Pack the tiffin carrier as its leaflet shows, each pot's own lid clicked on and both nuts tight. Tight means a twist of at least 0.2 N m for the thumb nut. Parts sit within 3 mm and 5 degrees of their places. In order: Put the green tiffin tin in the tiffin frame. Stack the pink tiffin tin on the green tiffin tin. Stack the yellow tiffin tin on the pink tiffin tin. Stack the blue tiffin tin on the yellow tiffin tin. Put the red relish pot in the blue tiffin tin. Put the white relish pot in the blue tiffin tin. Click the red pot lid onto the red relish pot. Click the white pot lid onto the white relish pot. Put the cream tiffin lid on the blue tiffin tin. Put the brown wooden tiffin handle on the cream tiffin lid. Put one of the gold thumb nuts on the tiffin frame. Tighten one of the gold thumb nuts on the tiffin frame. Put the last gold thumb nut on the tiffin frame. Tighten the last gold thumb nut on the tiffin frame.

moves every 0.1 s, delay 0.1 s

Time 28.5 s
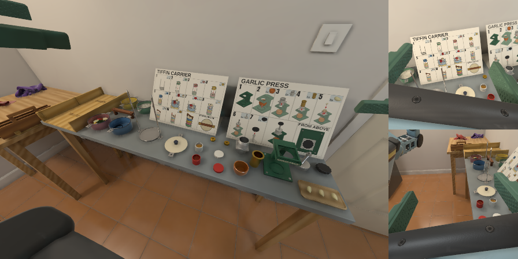C539 R558532286406513531529484594110e605594235 L435502318551517585579530447110e358552278 E519539

hold
R500497500e504496497 L500497500
R500491499e509487491 L500491499e497490495
R500483499e512478487 L499484498e496483493
R500477499501500500500e512472488 L499477498501500500500e495476490
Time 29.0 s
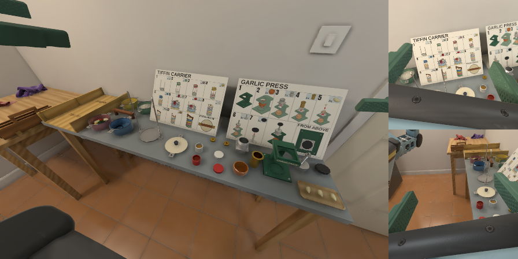C539 R558531286406513531529484594110e607594234 L435501319551517585579530447110e357552277 E519539

R500472499e512468491 L500472499e492467484
R500476499e507473493 L500477500e495473489
R500479500e504475493 L500479499e497477493
R500481501500500500500e503476492 L500480500e499480497
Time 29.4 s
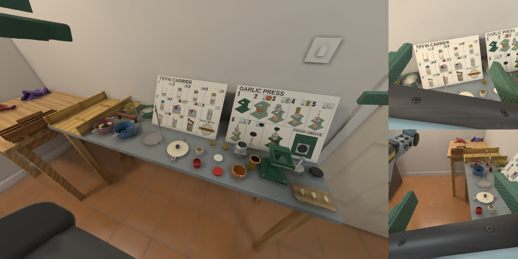C539 R559529288406512531529483594110e612590233 L436500321551516585579531447110e355549275 E519539

R500480500e503474492 L500479500e499479496
R500479500e503474492 L500479500e498478495
R500478500e503473492 L500478500e498476493
R500482500e503475490 L500482501e499480496
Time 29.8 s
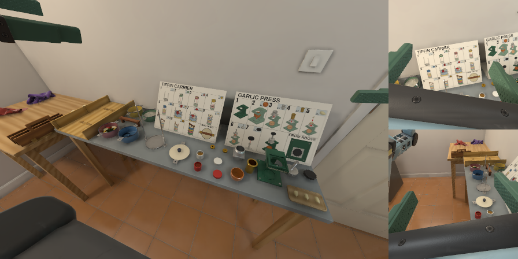C539 R560530291406512531529483594110e615589233 L437500324551516585579531447110e356549276 E519539

R500488501e501478487 L501488502e502488502
R501497502499500500500e501487488 L502497503499500500500e503497505
R501502502e501496494 Le501500502
Re501501499
